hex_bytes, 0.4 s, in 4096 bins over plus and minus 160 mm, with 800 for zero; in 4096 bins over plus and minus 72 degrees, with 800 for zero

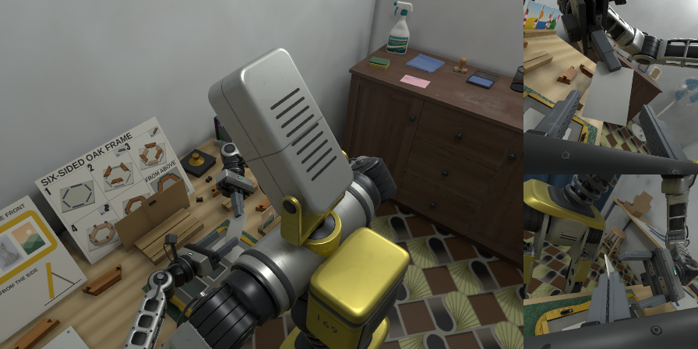R -91 835 755, 15 23 -96, -66 -70 -27, 1. L -130 856 681, 66 9 74, 71 -40 -58, 74. Base. Camera 1014, -2 67 74, 100 3 0

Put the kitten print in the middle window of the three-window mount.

8078078218128087E7FFF80B8137F77E3809806531800800800
